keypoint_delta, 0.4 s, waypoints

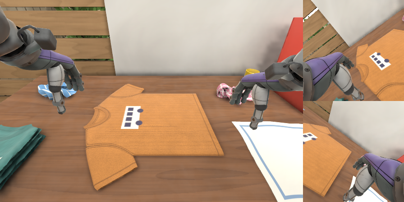R 247 244 297, 0 100 0, 0 0 100, 83, tips 15 -3 124, 21 95 126, 4 97 125, -12 97 122. L -207 202 305, 0 100 0, 0 0 -100, 83, tips 15 3 124, 21 -95 126, 4 -96 125, -12 -97 122. Base. Head 0 35. Camera 369, 0 58 82, 100 0 0

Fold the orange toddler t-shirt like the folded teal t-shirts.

R465525490500500534500500466t500520500i500482500m500481500r500481500 L520530480500500534500500466t500480500i500518500m500519500r500519500 B500500500
